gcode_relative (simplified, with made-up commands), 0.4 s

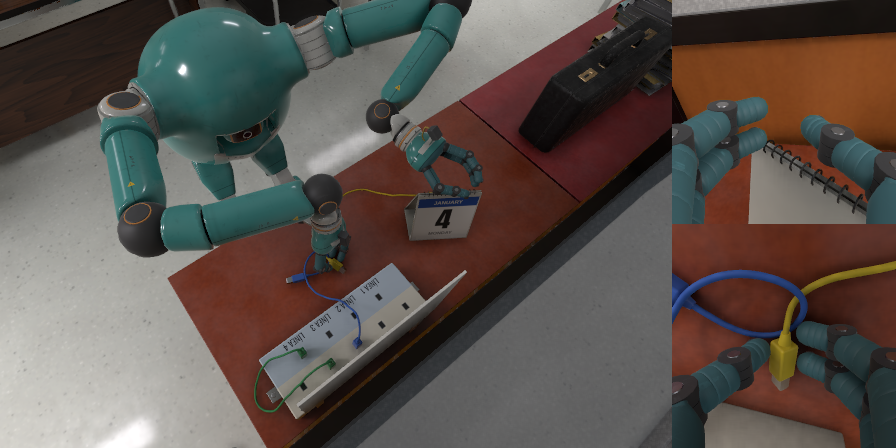R 557 3 19, 15 1 -99, -45 89 -6, 17, tips 0 -18 146, 12 16 146, -12 16 147. L 613 297 162, 95 28 -14, 26 -95 -15, 22, tips 0 20 145, 12 -19 146, -12 -19 147. Base. Camera 839 -189 844, -38 27 -89, 54 84 2

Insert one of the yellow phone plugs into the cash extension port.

T1 G91 G1 X-0.4 Y0.2 Z0.7 A0.0 B0.0 C0.0 S7.7
T1 M100 (thumb) 0.0 3.8 0.4
T1 M100 (index) 0.0 -4.5 0.1
T1 M100 (middle) 0.0 -2.8 0.4
